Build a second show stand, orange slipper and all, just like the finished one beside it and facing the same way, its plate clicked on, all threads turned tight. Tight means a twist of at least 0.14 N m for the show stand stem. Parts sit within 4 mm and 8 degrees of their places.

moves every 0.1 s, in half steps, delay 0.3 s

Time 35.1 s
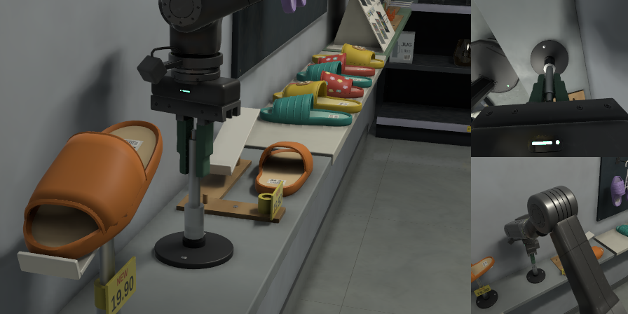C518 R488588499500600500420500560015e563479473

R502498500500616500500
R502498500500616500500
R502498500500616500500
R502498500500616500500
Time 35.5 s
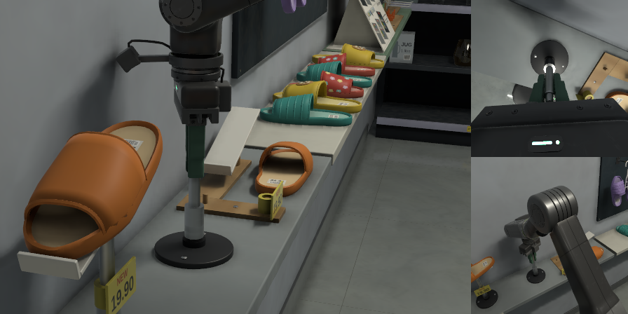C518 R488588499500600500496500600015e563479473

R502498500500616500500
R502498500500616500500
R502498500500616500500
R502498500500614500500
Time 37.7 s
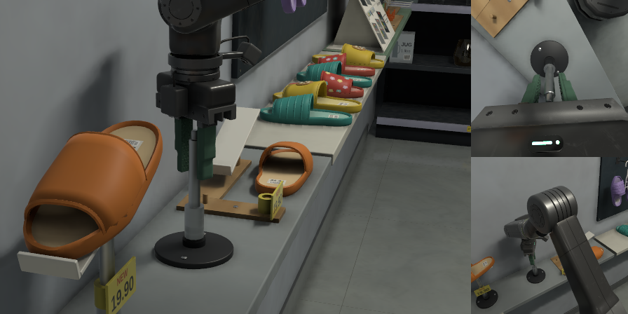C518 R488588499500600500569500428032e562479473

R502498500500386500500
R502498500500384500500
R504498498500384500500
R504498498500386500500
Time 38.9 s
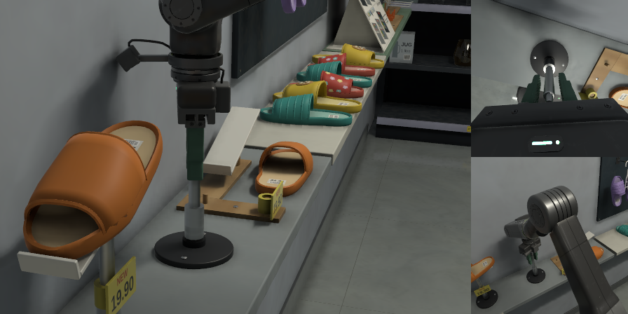C518 R488588499500600500481500598032e563479473

R502498500500384500500
R502498500500386500500
R504498498500390502500
R502498500500402502468
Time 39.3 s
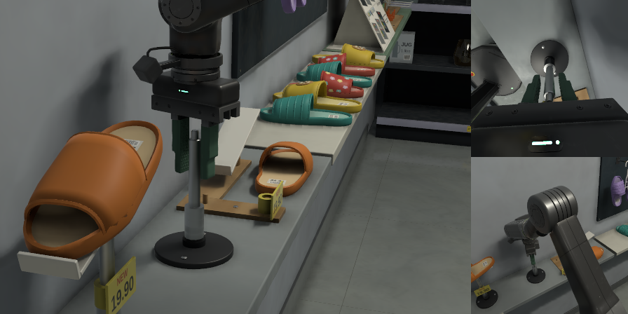C518 R488588499500600500412500548032e562479473

R502498500500440500500
R502498500500480500500
hold
hold
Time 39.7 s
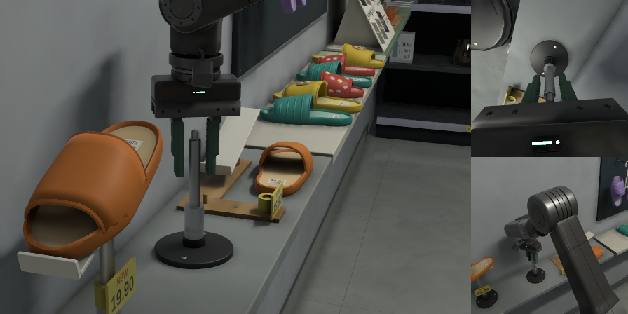C518 R488588499500600500404500473032e563479473

hold
R504498498502506500500
R504498498500540500500
R504498498500576500500
R504498498500600500500
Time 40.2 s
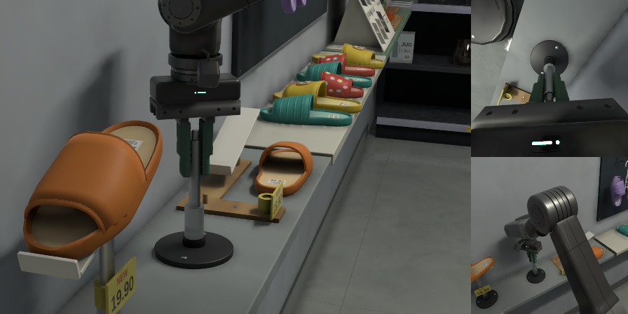C518 R488588499500600500405500470015e562479473

R504498500500612500500
R502498500500614500500
R502498498500614500500
R502498498500616500500
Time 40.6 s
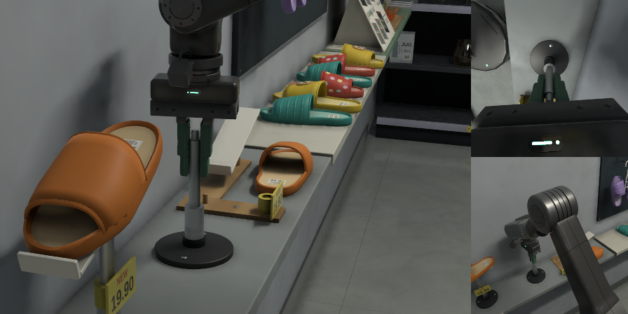C518 R488588499500600500402500520015e563479473

R502498498500616500500
R502498500500616500500
R502498500500616500500
R502498500500616500500
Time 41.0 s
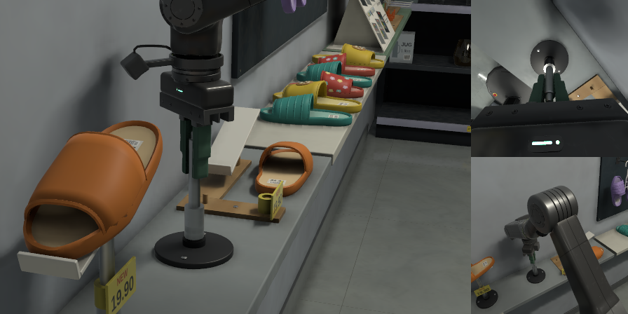C518 R488588499500600500453500588015e563479473

R502498500500616500500
R502498500500616500500
R502498500500614500500
R502498500500614500500
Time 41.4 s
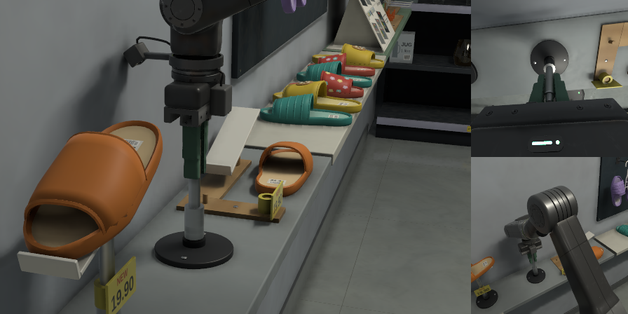C518 R488588499500600500540500592015e563479473

R502498500500616500500
R502498500500616500500
R502498500500614500500
R504498500500610500500
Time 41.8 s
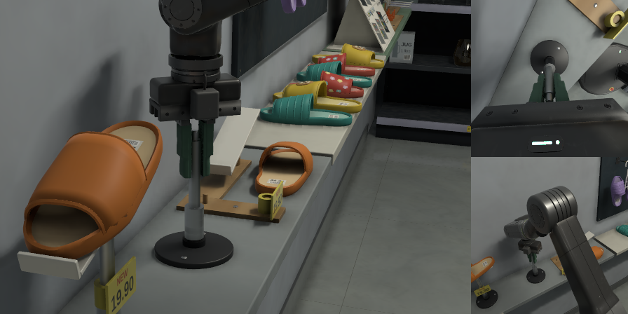C518 R488588499500600500596500527015e562479473

R504498500500600500500
R504498500500560500500
R504498500500520500500
hold
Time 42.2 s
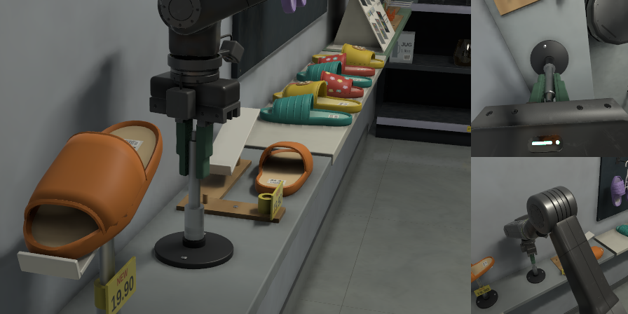C518 R488588499500600500583500444015e562480473

hold
R504498500500500500517
hold
hold
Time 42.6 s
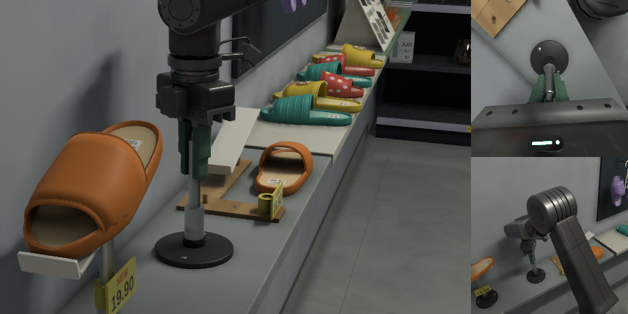C518 R488588499500600500565500424015e562480473

hold
R502498500
hold
R502498500500494500500
R502498498500460502500
R502498498500422502500
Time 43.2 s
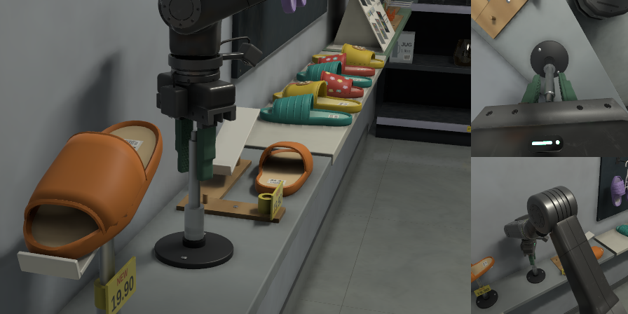C518 R488588499500600500564500424032e562480473

R504498500500400500500
R502498500500390500500
R502498500500386500500
R502498500500384500500
